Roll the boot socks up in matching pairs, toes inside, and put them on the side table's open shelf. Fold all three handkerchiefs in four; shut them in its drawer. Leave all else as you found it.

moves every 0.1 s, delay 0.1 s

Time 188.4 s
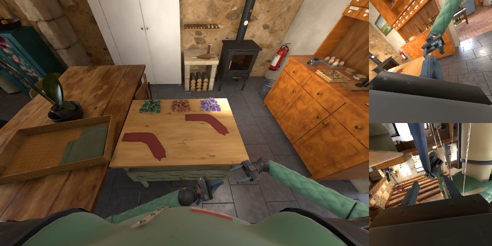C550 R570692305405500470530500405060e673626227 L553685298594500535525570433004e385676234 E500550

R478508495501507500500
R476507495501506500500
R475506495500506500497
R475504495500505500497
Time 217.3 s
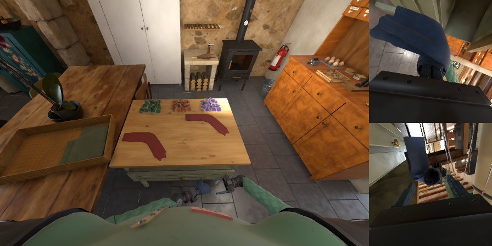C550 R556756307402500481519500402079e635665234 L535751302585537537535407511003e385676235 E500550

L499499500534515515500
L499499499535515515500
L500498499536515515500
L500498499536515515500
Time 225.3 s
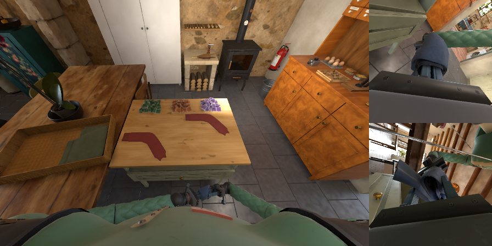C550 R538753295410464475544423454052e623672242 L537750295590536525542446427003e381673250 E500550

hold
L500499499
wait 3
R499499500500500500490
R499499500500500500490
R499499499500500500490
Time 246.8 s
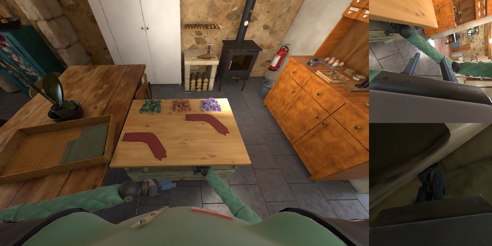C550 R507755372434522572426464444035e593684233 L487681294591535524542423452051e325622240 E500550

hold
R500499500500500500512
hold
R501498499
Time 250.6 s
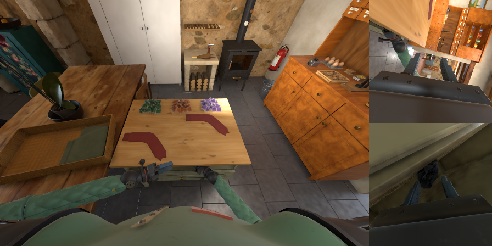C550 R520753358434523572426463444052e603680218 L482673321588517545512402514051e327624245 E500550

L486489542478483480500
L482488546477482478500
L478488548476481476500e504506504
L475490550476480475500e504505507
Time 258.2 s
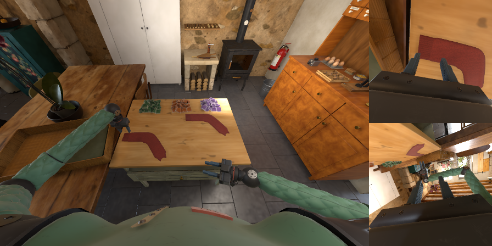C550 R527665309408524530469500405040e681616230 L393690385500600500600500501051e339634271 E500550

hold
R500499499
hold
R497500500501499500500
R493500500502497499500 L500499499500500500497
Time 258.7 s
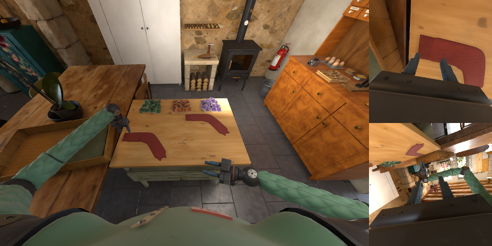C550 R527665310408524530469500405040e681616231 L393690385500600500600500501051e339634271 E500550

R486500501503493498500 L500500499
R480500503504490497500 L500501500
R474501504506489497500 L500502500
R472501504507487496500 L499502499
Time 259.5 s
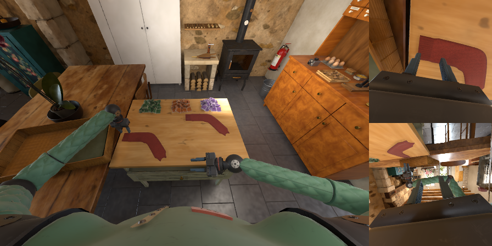C550 R507667313405531504501516401040e670628259 L392693385500600500600500501048e340634270 E500550

R472505510506488491500 L500502499
R473505512505489490500 L500502499500500500497
R474506513505490489500 L501502499
R474507514505490489500 L501501499
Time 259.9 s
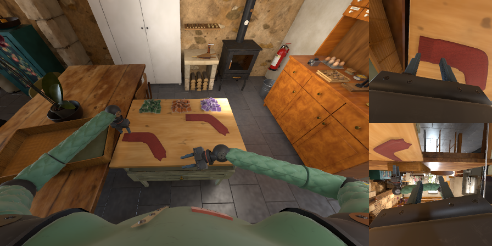C550 R495670318411544492520522405040e658636276 L392694385500600500600500501048e340635270 E500550

R475508515505491488500 L500501498
R476509517505491487500 L500501498
R477509517505492487500 L501501499
R476509519505493486500 L501501500
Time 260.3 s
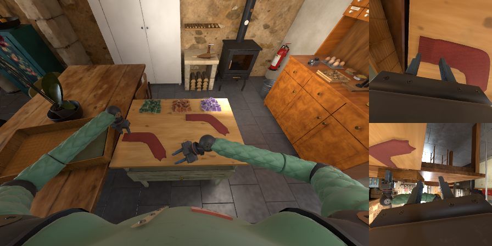C550 R485673324420558484535524409040e647639289 L392695385500600500600500501045e341635269 E500550

R478510520505494486500 L501501499
R479510520505495486500 L501500499500500500497
R479510521505496485500e459495543 L501500499500500500497
R480510522505496485500 L501501499
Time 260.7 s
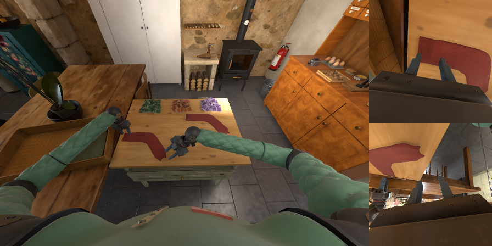C551 R474679334438576482550521416040e627640311 L393697385500600500600500501045e341635269 E500550

R481511522504497485500 L501501499
R480512522505498485500 L501501499
R481513522505498485500 L501501499
R482514521505499485500 L501501498
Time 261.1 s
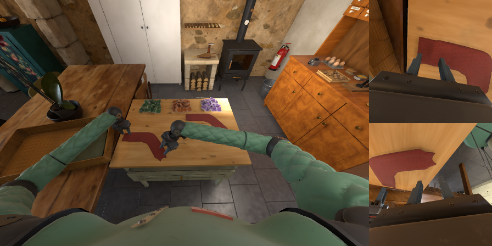C551 R466684343454588485556515419040e614638321 L393698384500600500600500501042e342636269 E500550

R482515520505500485500 L501500499
R482516520506501484500e451490525 L502500499
R482517519506501484500e451490523 L502501499
R483517518506502485500e452492518 L501501499
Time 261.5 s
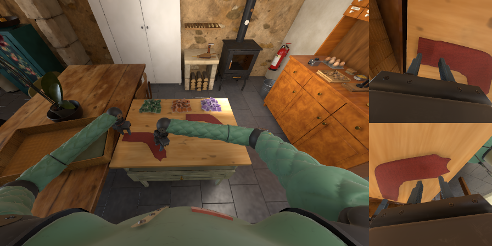C551 R458691352476597491559507420040e595634332 L393699384500600500600500501042e342636269 E500550

R484517516505502487500e454494514 L501501499
R487513514505501489500 L501500499500500500497
R492508509504501492500
R495504506502501495500
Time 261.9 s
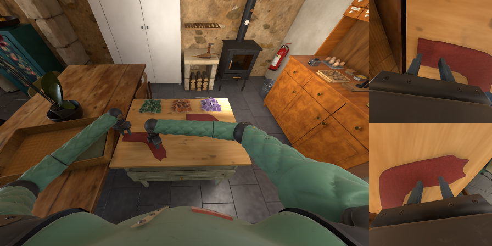C551 R451699360497600499558501419040e576631339 L394700384500600499600500501039e343636268 E500550

hold
hold
hold
hold
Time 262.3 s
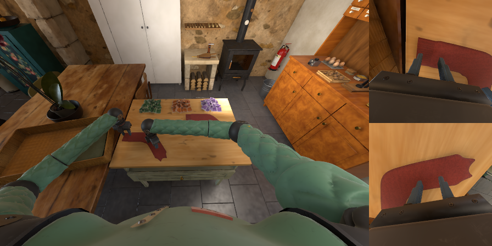C551 R450700361500600500558500418040e574631339 L394700384500600500600500501039e343636269 E500550

R500499499 L500499499
hold
hold
hold
hold
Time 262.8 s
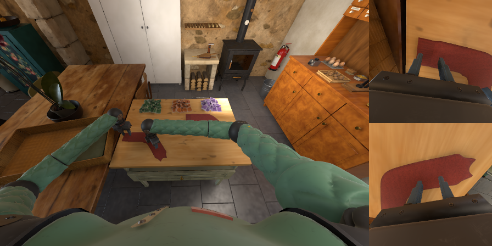C551 R450700361500600500558500418040e574631339 L394700384500600499600500501039e343636268 E500550

hold
R502498498
L501498499
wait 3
R501499499 L501499499
R501501499 L501500499
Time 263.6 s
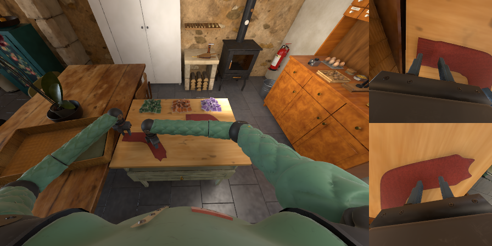C551 R450700361500600500558500418040e574631339 L394700384500600499600500501039e343636268 E500550

R501502500 L501501499
R501503500 L501503499
R501503499 L501504499
R501504499 L501504499
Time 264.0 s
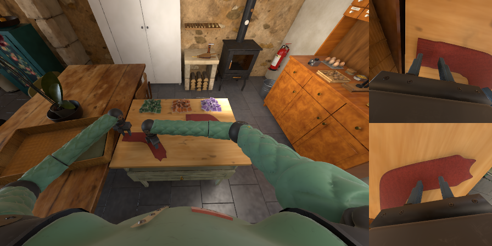C551 R450702361500600499558500418040e574632339 L394702384500600499600500501039e344637268 E500550

R501504499 L501503499
R501504499 L501503498
R501504500 L501504498
R501504500 L501504499
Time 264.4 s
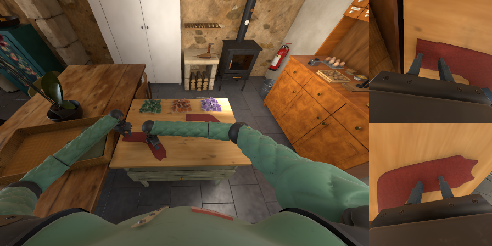C551 R450704361500600499558500418040e574633338 L394704384500600499600500501039e344638268 E500550

R501504499 L501504499
R501504499 L501503499
R501504499 L501504499
R501504499 L500503499
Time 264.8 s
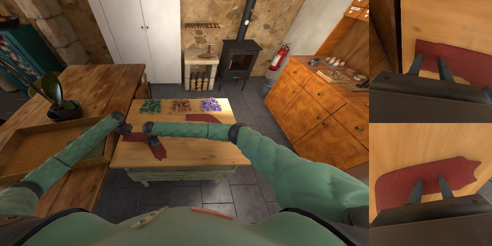C551 R450706362500600500558500418040e574634337 L394706384500600499600500501039e345638268 E500550

R501504499 L500503499
R501498499 L501498499
hold
L500499500
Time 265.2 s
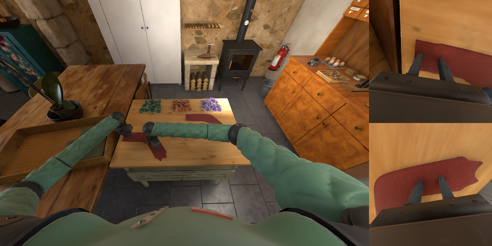C550 R450707362500600500558500418040e573634338 L394707384500600500600500500039e345639269 E500550

hold
hold
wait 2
R501500499 L500500499
R500501499501500500492 L501500499500500500493
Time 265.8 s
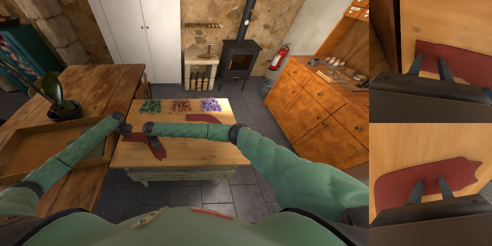C551 R450707362500600500558500418040e573634337 L394707384500600500600500501039e345639268 E500550

R500500500 L502500498
R500501501500500500493 L503501499500500500490
R499501502 L504501499500500500495
R499501502500500500494 L504501499500500500490
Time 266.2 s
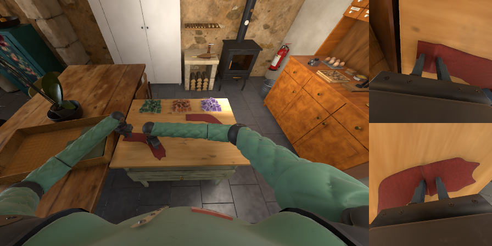C551 R450707362500600500558500418027e573634338 L394707385500600500600500501027e345639269 E500550

R499501502 L504501499
R499501502500500500495 L504501499500500500497
R499501502 L505501499
R499501502500500500494 L505501499500500500493
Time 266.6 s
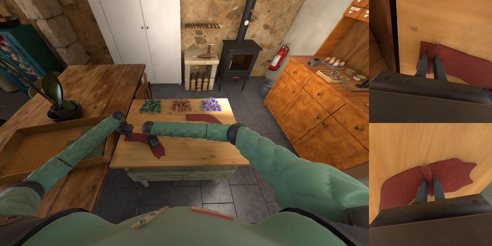C550 R449707364500600500558500418016e571634338 L396707385500600500600500501016e346640269 E500550

R499501502 L505501499
R499500501500500500497 L505501499500500500497
R499500502 L505501499
R499501502501500500495 L505501499
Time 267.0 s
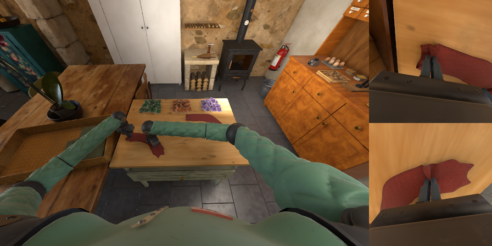C551 R448707365500600499558500418005e570634338 L397707385500600500600500501004e346640269 E500550

R499501502 L505501499
R499501501 L505501499
hold
R500500500 L503500499
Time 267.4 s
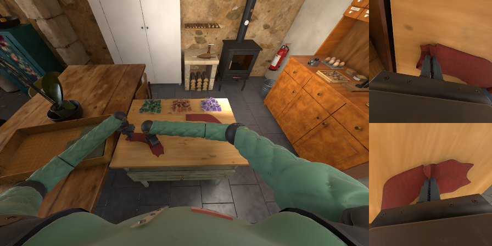C550 R448707365500600500558500418003e570634338 L398707385500600500600500501004e346640270 E500550

hold
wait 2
R501496499 L502496499
R501490500 L503490499
R502480501 L505480500
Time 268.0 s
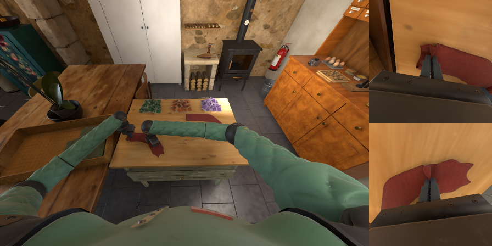C551 R448706365500600500558500418003e570633338 L398706384500600499600500501004e346640269 E500550

R505472502 L508471501
R512467504e508486509 L514467503
R518468507e513484510 L521467506
R525471510 L527470510
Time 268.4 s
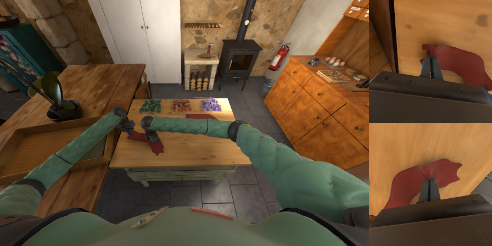C551 R451695367500600501558501418003e576628341 L403695385500600500600500501004e347638273 E500550

R530475512 L531474512
R535481513 L534480513
R538486513e528489501 L537485513
R539491513e529490500 L539491513
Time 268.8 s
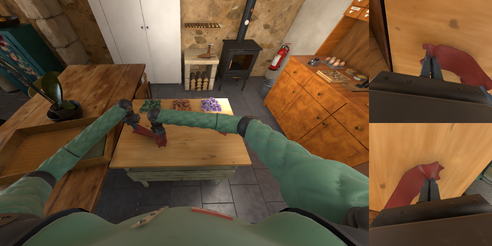C551 R462686372500600500558500418003e585624342 L414686390500600500600500501004e352640280 E500550

R540494514e530491498 L541494513
R541498513e529494495 L542496514
R542499514e529494494 L542497513
R543500514e530494493 L543498514
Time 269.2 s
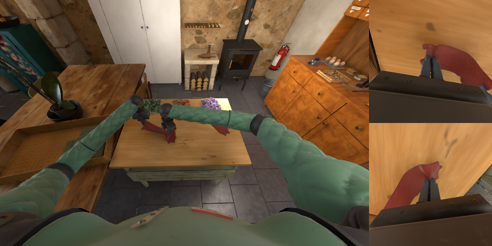C551 R478684377500600500558500419003e599620340 L430684396500600499600500501004e363644290 E500550

R541499513e527494493 L541499513
R542499514e528492492 L542498514
R541499513e526493492 L541499514
R541499513e525493492 L541498514
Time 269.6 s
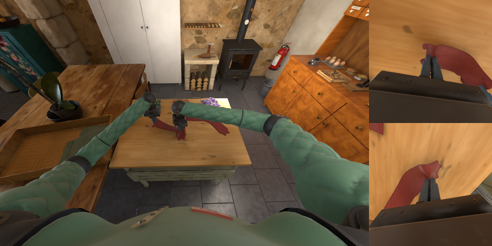C551 R496684384500600500558500418003e613617337 L448684402500600499600500501004e376648300 E500550

R541499514e524493492 L541498513
R542499514e524492491 L542498513
R542499514e523492490 L542499513
R542499514e522492490 L542498514
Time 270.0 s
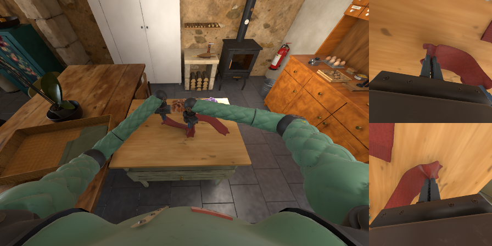C551 R513684390500600500558500418003e625613332 L465683408500600499600500501004e389649309 E500550

R542499514e520493491 L542499514
R541499513e518494491 L540498514501500499500
R541499514e517493491 L541498513
R540499514e515493492 L541498514
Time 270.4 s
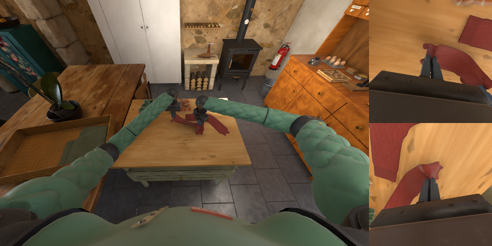C551 R533685397500600500558500418003e638608325 L485684415500600499600500501004e407648319 E500550

R540499514e514493493 L540499514
R540499513e513494493 L539498513
R540499514e512494493 L541498513
R540499514e510495493 L540498513
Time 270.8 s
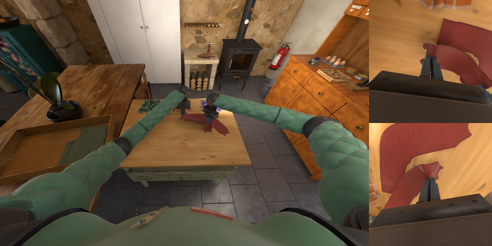C551 R551685403500600500558500419003e646604321 L503684421501600500600499501004e423645327 E500550

R540498514e509495494 L539498514
R540498513e509495494 L541498514
R539499513e507496496 L539498513
R536499512e505497497 L536497511
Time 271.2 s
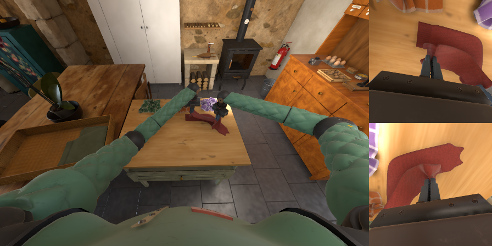C551 R566685409500600500558500418003e650602317 L518684427500600500600500501004e435641331 E500550

R531499510e502498499 L530497510
R520498506 L520498507
R512498503 L512498504
R505498501 L505498501
